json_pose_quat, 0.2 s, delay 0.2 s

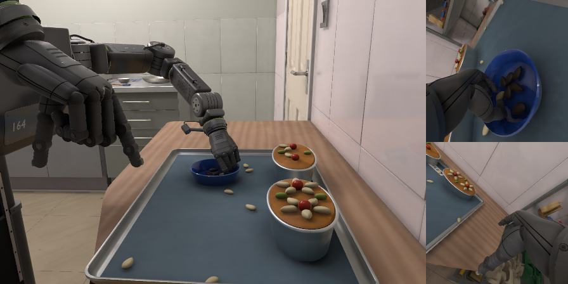R 419 -309 1166, 0 0 -100, 99 13 0, 61, tips 12 -11 103, 13 89 104, 5 36 62, -8 33 55, -18 33 50. L 471 227 938, 24 9 -97, -35 94 1, 10, tips 15 -23 90, 15 -55 91, 5 -36 62, -8 -34 55, -18 -33 50. Base. Camera 607 -600 1273, -19 94 -28, 98 19 -2
{"right": {"position": [0.419, -0.309, 1.166], "rotation": [0.000, 0.661, 0.750, 0.001], "gripper": 0.061, "thumb": [0.012, -0.011, 0.103], "index": [0.013, 0.089, 0.104], "middle": [0.005, 0.036, 0.062], "ring": [-0.008, 0.033, 0.055], "little": [-0.018, 0.033, 0.050]}, "left": {"position": [0.471, 0.227, 0.938], "rotation": [0.125, -0.176, 0.976, 0.026], "gripper": 0.010, "thumb": [0.015, -0.023, 0.090], "index": [0.015, -0.055, 0.091], "middle": [0.005, -0.036, 0.062], "ring": [-0.008, -0.034, 0.055], "little": [-0.018, -0.033, 0.050]}, "base": [0.000, 0.000, 0.000]}

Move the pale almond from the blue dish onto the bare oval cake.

{"right": {"position": [0.418, -0.309, 1.166], "thumb": [0.012, -0.010, 0.104], "little": [-0.018, 0.033, 0.049]}, "left": {"position": [0.471, 0.227, 0.932], "rotation": [0.126, -0.176, 0.976, 0.026], "gripper": 0.003, "thumb": [0.015, -0.026, 0.090], "index": [0.016, -0.050, 0.091], "middle": [0.005, -0.036, 0.061], "ring": [-0.008, -0.034, 0.056]}}
